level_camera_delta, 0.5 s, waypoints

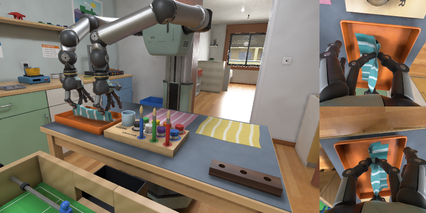R -416 248 818, 2 100 6, 46 -6 89, 1, tips 0 -10 146, 23 77 145, 0 8 148, -23 87 141. L -245 248 743, 3 100 5, -45 6 -89, 0, tips 0 19 144, 23 -78 145, 0 2 144, -23 -77 145. Base. Camera 318, 1 29 96, 100 -2 0

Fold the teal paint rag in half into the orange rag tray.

R492517486502500499499t500520490i500500500m500472484r500501498 L493515486502500498500t500487495i500499500m500517489r500499500 B500500500
